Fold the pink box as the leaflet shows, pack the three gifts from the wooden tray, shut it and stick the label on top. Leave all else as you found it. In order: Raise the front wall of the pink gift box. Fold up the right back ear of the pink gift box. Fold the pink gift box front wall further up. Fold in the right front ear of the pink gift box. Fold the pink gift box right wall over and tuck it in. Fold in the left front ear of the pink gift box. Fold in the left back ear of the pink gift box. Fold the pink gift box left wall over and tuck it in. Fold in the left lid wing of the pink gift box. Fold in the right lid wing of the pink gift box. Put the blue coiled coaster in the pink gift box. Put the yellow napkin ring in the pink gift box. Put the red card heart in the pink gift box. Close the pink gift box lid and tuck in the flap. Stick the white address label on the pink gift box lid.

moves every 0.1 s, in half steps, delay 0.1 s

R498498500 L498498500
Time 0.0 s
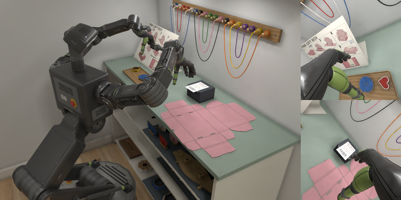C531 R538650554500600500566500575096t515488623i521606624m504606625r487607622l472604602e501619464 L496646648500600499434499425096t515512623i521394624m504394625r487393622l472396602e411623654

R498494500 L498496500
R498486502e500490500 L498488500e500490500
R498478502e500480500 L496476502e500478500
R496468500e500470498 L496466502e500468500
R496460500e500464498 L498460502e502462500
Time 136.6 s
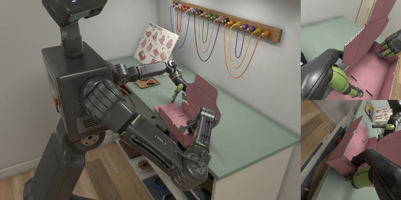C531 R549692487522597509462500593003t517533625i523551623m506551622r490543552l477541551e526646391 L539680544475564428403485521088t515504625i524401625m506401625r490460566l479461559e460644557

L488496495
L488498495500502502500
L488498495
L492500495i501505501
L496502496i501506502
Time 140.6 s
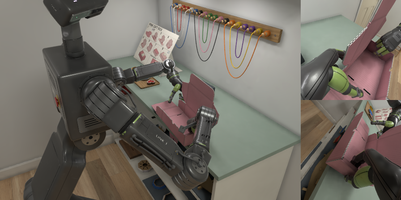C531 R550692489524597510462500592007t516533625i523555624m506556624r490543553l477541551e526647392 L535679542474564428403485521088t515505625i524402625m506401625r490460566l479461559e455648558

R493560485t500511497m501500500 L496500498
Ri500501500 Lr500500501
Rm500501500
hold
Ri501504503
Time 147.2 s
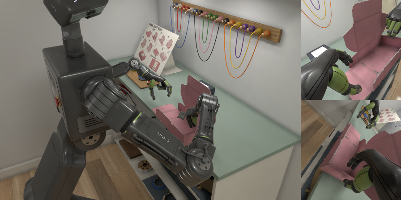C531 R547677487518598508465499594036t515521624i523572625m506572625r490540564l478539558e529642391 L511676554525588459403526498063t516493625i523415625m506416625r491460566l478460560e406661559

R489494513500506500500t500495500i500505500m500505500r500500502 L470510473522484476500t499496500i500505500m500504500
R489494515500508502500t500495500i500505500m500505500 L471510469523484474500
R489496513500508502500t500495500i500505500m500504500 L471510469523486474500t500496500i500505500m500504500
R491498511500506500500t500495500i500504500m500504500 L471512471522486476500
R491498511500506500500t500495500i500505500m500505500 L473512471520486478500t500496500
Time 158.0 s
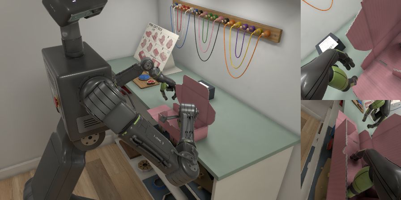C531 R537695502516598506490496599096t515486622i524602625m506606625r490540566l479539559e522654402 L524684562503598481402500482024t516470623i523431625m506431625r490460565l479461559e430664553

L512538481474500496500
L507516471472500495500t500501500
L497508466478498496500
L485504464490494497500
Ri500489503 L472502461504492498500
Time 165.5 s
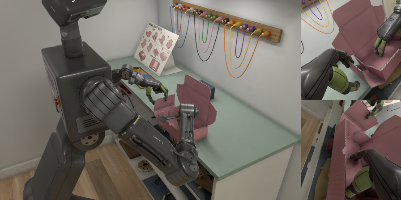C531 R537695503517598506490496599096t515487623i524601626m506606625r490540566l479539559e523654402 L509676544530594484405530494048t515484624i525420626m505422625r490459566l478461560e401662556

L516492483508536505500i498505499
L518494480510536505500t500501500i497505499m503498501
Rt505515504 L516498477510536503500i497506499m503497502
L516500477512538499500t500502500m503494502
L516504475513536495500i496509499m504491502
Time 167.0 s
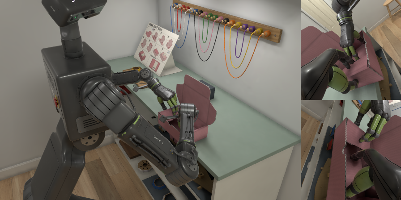C531 R537695503517598506490496599096t515487623i523601626m506606625r490540566l479539559e523654402 L522685531532593484439533572038t515477623i523420625m506428625r491459564l479461558e422658563

Ll500500498
Lt500491499i500499500m500503500r499500497l500500498
L507506495500500500500t500495500i500497500m500501500l500500498
L511516495512498505500t499498500i500496500m499500500r500500497l500499498
L513526493523498512500t500499500m500499500
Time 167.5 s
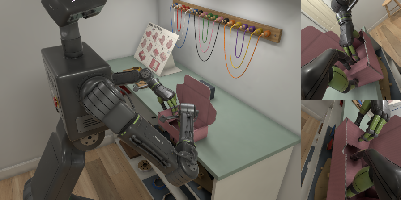C531 R537695503517598506490496599096t515487623i523601626m506606625r490540566l479539559e522654402 L522685531532593484439533572036t515477624i523422625m506431625r490460560l479460555e422657563

L513526495527500515500i500501500r500500501l501500500
R499530494 L508522499525502512500t501501500i500505500m500499500r500500508l500501506
Rt506514503i501491502 L502518500523504512500
L500516500521504512500i500505500
L500512502517506508500i500505500m500499500
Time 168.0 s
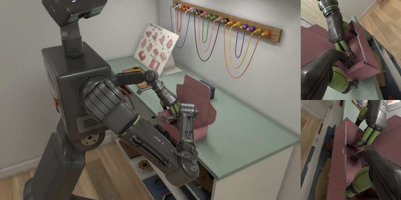C531 R537695503516598506490496599096t515487623i523601626m506606625r490540566l479539559e523654402 L524691531521598505438510578039t515480624i523423625m506428625r490460565l478461558e429656564

L498508502512506505500t500501500i500505500
Rt505513503 L496506504508504505500i501500500
L496506504504504504500t501493499i500503499m500503499r500500499l501500499
L495506506r500500498l501500498
Rt505512503 L495506508m500503500r500500498
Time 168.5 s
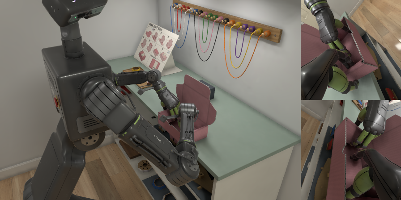C531 R537695503516598505490496599096t515487622i524602626m506606625r490540566l479539559e523654403 L523692531517598514442498582038t515479624i524426625m506427625r490459565l479461559e433654564

Ri500491502 L493504509t500496500i500504500m500503500r500500498
L493504511498498500500t500495500i500504500m500503500l500500499
L493504511t500495499i500505499m500504499
L493504509496498500500i500504500
L495504508t500498500i500504500m500504500
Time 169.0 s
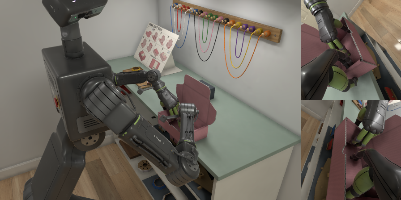C531 R537695503516598505490496599096t515487622i524602626m506606625r490540566l479539559e523654403 L522692532517598513443499582028t515472623i524429625m506429625r490458562l479461557e432654565

hold
Lt500498500
Lt500497499i499504499m500504499
Rt504511503i500490502
Lt500496499i500504499m500505499
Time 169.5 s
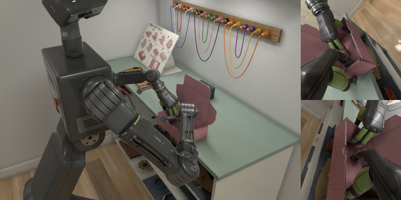C531 R537695503516598505490496599096t515486622i524602626m506606625r490540566l479539559e523654403 L522692532517598512443500582024t515470623i524431625m506431625r490458562l479461557e431654565

Lt501495499i500504499
L497500506t501494499i500505499r500501500l500500499
L497494506t501493499i499506499m500506498
L499492506t501492499m500507498r500500499
Ri500491502 Lt501491498i499508499m500509497
Lt501490497i499509498m500509497
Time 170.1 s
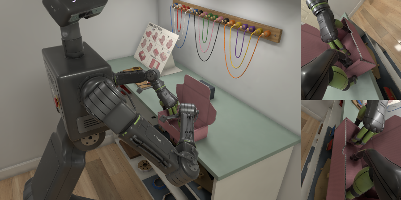C531 R537695503516598506489496599096t515485622i523601626m506606625r490540566l479539559e522654402 L522691533516598512442500582020t516467623i524433625m506433625r490459562l479461556e431654565

Lt501489497i499510498m499510497
Rt504511503 Lt501487496m499511497l500499499
Lt501486495i499510497m499511496r500500499
Lt501485495i499510497
Lt501484494i499511497m500511496
Lt501483494m500512496
Rt504510503 Lt502482493i498511497m500512495r500500499
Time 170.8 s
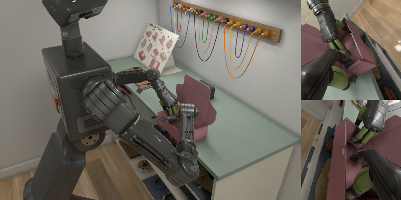C531 R537695503516598506490496599096t515485622i523601626m506606625r490540566l479539559e522654402 L522691532517598512442500582018t515467623i524434625m506434625r490459561l478460555e431654565

Lt502481493i498512497m499513495l501500499
Rt504510502 Lt502480492i498512496
Lt502479492i498513496m499514494
L500494504t502478491
Rt504509502 L500492504t502477491i498514496m499515494r499499499
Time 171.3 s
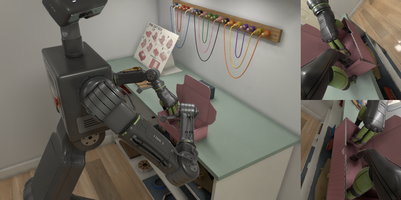C531 R537695503516599506490496599096t515486622i523601626m506606625r490540566l479539559e523654402 L522691533517598512442500582018t515467623i523434625m506434625r490459560l479460554e431654565

Rt504508502 L502490502t502476490
Lt503474489i499515495m499516493l500500499
L502490500500500498500t503473488r500500499
Rt504508502 Lt503472488i499512496m500514494
Lt503471486l500499499
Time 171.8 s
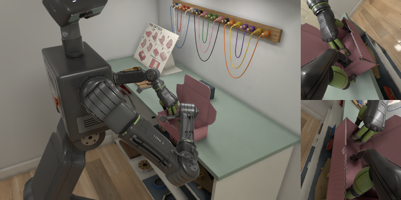C531 R537695503516599506489496599096t515486622i523601626m506606625r490540566l479539559e523654402 L521691533517598512442499582006t516463623i523443623m505441623r490458559l478460553e431654565

Lt503470485i498510497m500512495r500500499
Lt503468484i498510497m500513495
Rt504508502 Lt503467483i498511496m499514494
Lt503466482i498513495m499515493
Rt504507501 Lt504465481m499516492
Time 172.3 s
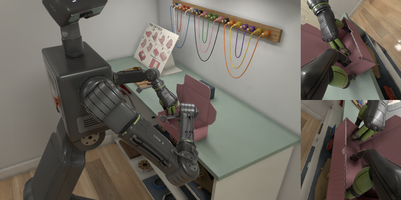C531 R537695503516598506489496599096t515486622i523601626m506606625r490540566l479539559e523654402 L521691533517598512442500582004t516462623i523444624m506443624r490458558l478459552e431654565

Lt504464480i497514495m500517492r500499499
Lt504463479i497514494m499517491l500500499
Rt506507502i501490502 Lt504462478
Rt504506501 Lt504461477i497515493r500500499
Lt505460476m501518490
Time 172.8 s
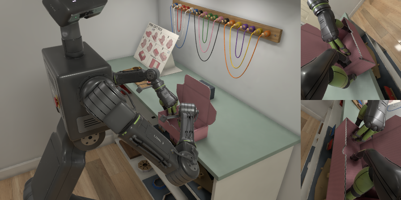C531 R537695503516598505490496599096t515485622i523601626m506606625r490540566l479539559e523654402 L521691533517598512442500582003t515462623i523445624m504443624r490457557l478459552e431654565

L502498498t504466482i498511495m502515492
L502510498t503473488i500508497m502511495r500499499l500499499
L502520498t502479491i501505498m500508496
L500530498t501483494i501502500m500506498
L500534498t500485495i500501500m499505498l501500500
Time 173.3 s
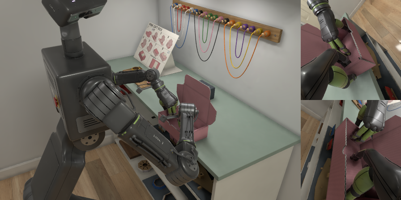C531 R537695503517598505490496599096t515485621i523601626m506606625r490540566l479539559e523654403 L522691533518598512442501582004t515463623i523445624m506443624r490457556l478458551e430654565

L500532498t502487496i499503498
Ri502490502 Lt502488497i499503499m500504499
Lt502489497i500502499m500503499
Lt502489497i500501500
Lt502489497m500502499
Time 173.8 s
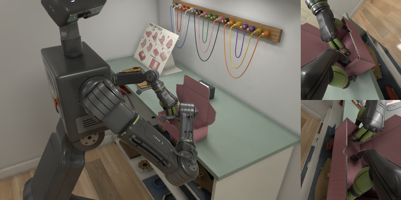C531 R537695503517598505490496599096t514486621i523601625m506606625r490540566l479539559e523654403 L522692533519597513442501582005t514465624i523445624m506444624r490456554l478458550e430654565

Lt502490497
Ri503490502
hold
hold
hold
hold
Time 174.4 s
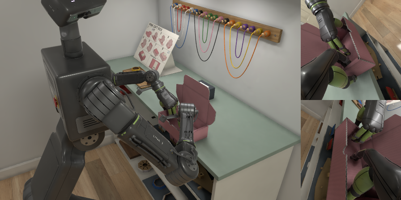C531 R537695503517598505490496599096t515486621i523602625m506606625r490540566l479539559e523654403 L522692533520597513442501582006t514466624i523445624m507444624r490456554l478458550e430654565

Lt502490497m500501500
hold
hold
hold
Li500500499
Li500500499
Li500500501
hold
hold
Li500501499
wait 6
Ri503490502
hold
hold
hold
hold
L496510498
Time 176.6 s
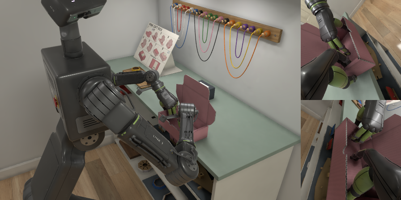C531 R537695503517598505490496599096t515486621i524602625m506606625r490540566l479539559e522654403 L522692533520597513442501582006t514466624i523445624m507444624r490456554l478458550e430654565

L496496496t501491498r500500501
L498494496t501497500m500501500
L500494496t501501500i500499500m500499500r500500499
Lt501503500i500497500m500497500
Ri501490502 L498496498t500499499i500499500m500500499
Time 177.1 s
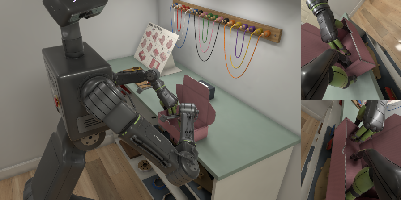C531 R537695503516598505490496599096t516485621i524601625m506606625r490540566l479539559e523654402 L522691533517598512442500582009t514468625i523445624m507443625r490456555l478458551e431654565

Lt500500499i500498500m500499500
L500492500t500504499i500494500m500494500r500501501l500500501
L502458502t501510500i500489501m500489501r500502504l500502504
L501422506498500500500t501506500i500493501m500493501r500503505l500501503
Ri501490502 L498418516488494495500t501509500i500488501m500489501r500500505l501502505
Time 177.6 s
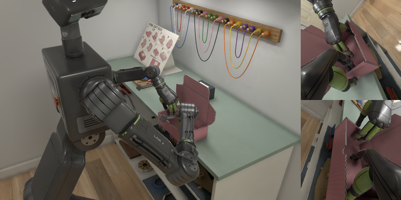C531 R537695503516598505490496599096t516485621i524601625m506606625r490540566l479539559e523654403 L522684533517598512442500582025t515475624i523435625m507435625r490458557l478459553e432653566

L494430522477484490500t500503500i500494500m500494500r500501503l500500503
L492440525473480489500t500510500i500487500m500488500l500500503e461502508
L491444527471480487500t500504500i500495500m500495500r500500502l500500502
Ri501490502 L491448527471478487500t500511500i500488500m500488500r500500502
L492448525471478487500t500504500i500496500m500496500
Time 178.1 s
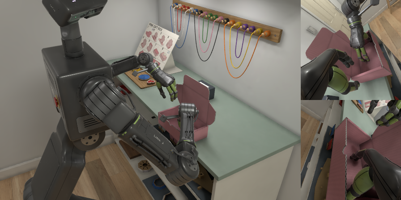C531 R537695503516598505490496599096t515485621i524601625m506606625r490540566l479539559e523654402 L520666538527596494432524569046t515484624i523422625m507422625r490459562l478460557e425650570

Ri500490502 L494448524471480487500t500512500i500488500m500488500r500500502l501500501
L496448526471480487500t500504500i500496500m500497500r500500502
L506450525471480489500t500510500i500490500m500490500
L516454522471480489500r500500502l500501501
L530458519471478487500
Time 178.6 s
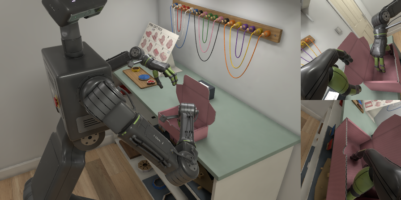C531 R537695503517598505490496599096t515485621i523601625m506606625r490540566l479539559e523654402 L520652545542588476425548545072t515496624i523409625m507410626r490459565l479460559e416651570

L540460518471478487500
L545460516471480487500t500501500
L547462514473480487500i500501500m499501500
Ri501490502 L544478500479484488500
L539492488487490489500
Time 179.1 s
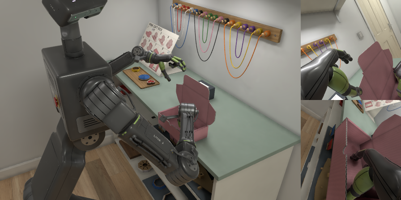C531 R537695503516598505490496599096t515485621i523601625m506606625r490540566l479539559e523654402 L531640549558573464426566515078t515500624i523407625m506407625r490459566l478461560e420655566

L525500488493496493500
Ri502490502
hold
hold
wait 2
L517518473502502496500t500498500i500501500
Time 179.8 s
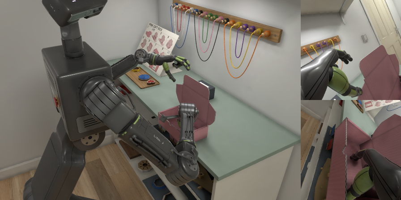C531 R537695503516598505490496599096t515485621i524601625m506606625r490540566l479539559e523654402 L536640547562569462428569509078t515500624i523407625m506407625r490459566l478461560e424658562

L531534449505506490500t501492501i500504501m500504500r500500499l500500499
L537538447507506491500t500495501i500503501m500502500r500501500l501500500
L536532459507504491500t501484500i500508500m500508499r500500498l501500498
L532522479509502489500t500499499i500502499m500503500r500500501l500500501
L524512496511502485500i500501499
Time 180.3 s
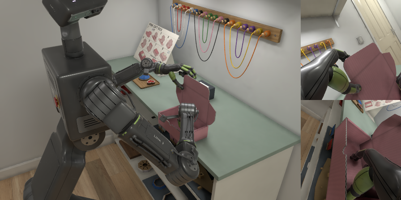C531 R537695503516598505490496599096t515485621i524601625m506606625r490540566l479539559e523654403 L544648536565566463435574516061t516489625i523414626m506413625r490460565l479461558e429662556

L510504501512506477500l500500501
Ri501490502 L498504498515512471500t497502500i501501500m500501500
L492506497517514469500t495500500i501502500
L492506495519514468500t494498500i501502500
L492510495519514466500t494493500i501504501m500502500r500500499l500500499
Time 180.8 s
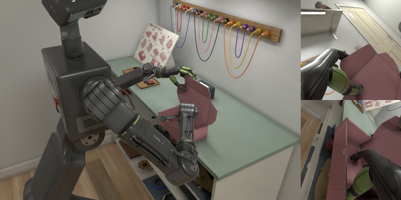C531 R537695503517598505490496599096t515485621i523601625m506606625r490540566l479539559e522654403 L545648536576554465455583531066t521494624i523412625m506414625r490460566l479461560e430665551

L492514495519514468500t494488500i500506501m500504500r500500497l500500498
L490516495521516470500t495483499i500509500m500507499l501500497
L490520495523518470500t495486499m500505499r500500497
L490526495521518474500t495491499i501509500m500504499r500500497l501499497
L488532495520514482500t495499500i501506500m500501500
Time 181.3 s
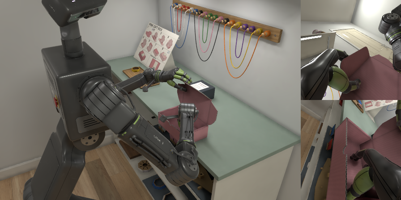C531 R537695503517598505490496599096t515485621i523601625m506606625r490540566l479539559e522654403 L542651534584539463483584552047t520479624i522415625m506420625r491460563l479461557e432668544

L488538495516502498500t496505500i501505500m500499500r499500497l500500498
L490540495511488513500t497508501l500500498
L492530497510480523500t498508501i501506501m500497501r499500500l501500500
L494520497513478529500t499509501i501504501m501496501r500500503l500500503
L496516500515478532500t499510500i501501500m501497500r500500504
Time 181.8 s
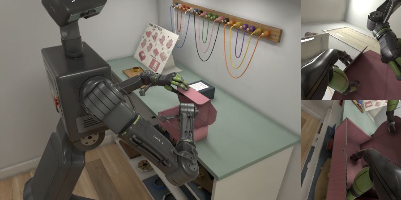C531 R537695503517598505490496599096t515485621i523601625m506606625r490540566l479539559e523654403 L538657533583548473475577559055t516484624i523413625m505416625r490460560l479460554e427670544

L498514500513478529500t499509500i501500500m501498500
L498512500513476529500r500500502l500500502
L500510500513478529500t500502500m501504500r500500502
Ri502490502 L502508500508486519500i500503500m501507500r500500502l500500502
Li500504500m501508500
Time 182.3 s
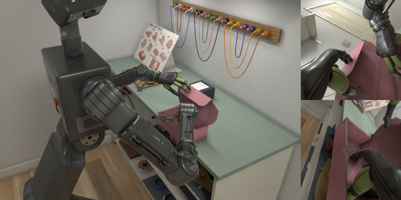C531 R537695503517598505490496599096t515485621i523601625m506606625r490540566l479539559e522654403 L537659534573569495447561559070t515494624i524410625m506407625r490460565l478461558e422666552

L502512502i500504500m501510500
L502512502501500506500i500504500m501510500
Li500504500m501511500
Lm501511500
Li500503500m501512500
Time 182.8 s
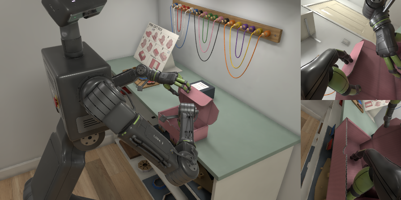C531 R537695503517598505490496599096t515485621i523601625m506606625r490540566l479539559e523654403 L537659533572569496446560559068t515494624i524413625m506409625r490460566l478461559e422666552

Lm501512500
hold
Lm500511500
L497504506499502506500t500503500i500496500m500507500
L489474511491512509500i500495500
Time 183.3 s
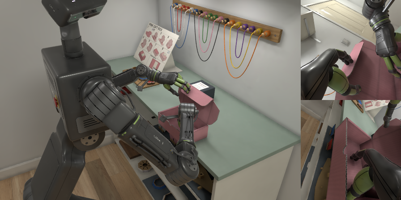C531 R537695503517598505490496599096t515485621i523601625m506606625r490540566l479539559e522654403 L537659533572570495446560559065t515494624i524415625m507413626r490460566l478461559e422666552

L482444516483520510500t500503500i500495500m500505500e517472538
L480442520479516512500m499502500
L480458522476508516500t500498500i500502500m499499500
L479482528474498520500m499496500
L481502532474488522500t500498500i500501500m500498500
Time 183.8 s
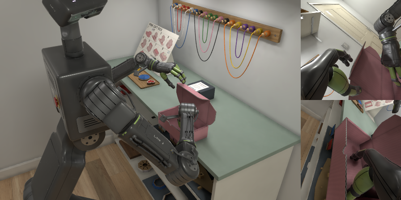C531 R537695503516598505490496599096t515485621i524601625m506606625r490540566l479539559e523654402 L531648537562574475445564554067t515496624i524411625m506417626r490460566l478461559e424660560

L481510534474484522500t500493500i500504500m500503499r500500499
L481512534474484522500t500495500i500506500m500503500r500500501
L481514532476484522500t500495500r500500501
L481514532476484522500t500495500m500503500r500500499
L481512532474484522500t501485499i500507500m500508499r500500497l501500498
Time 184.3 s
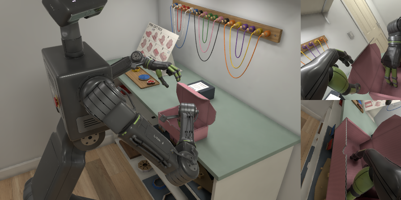C531 R537695503516598505490496599096t515485621i524601625m506606625r490540566l479539559e523654402 L524651547550578463425561526056t515488624i524418625m506418625r490460566l478461559e416659562

L483512535474484524500t500496500i500505500m500505500r500500499l501500500
L485514531474484524500t500498500i500505500r500500501
L489512527474484522500t500497500i500503500m500503500r500500501
L494512524476484522500t500501500i500500501m500501500r500500501
L498512522476482522500t500491499i500504500m500505499r500500499l500500499
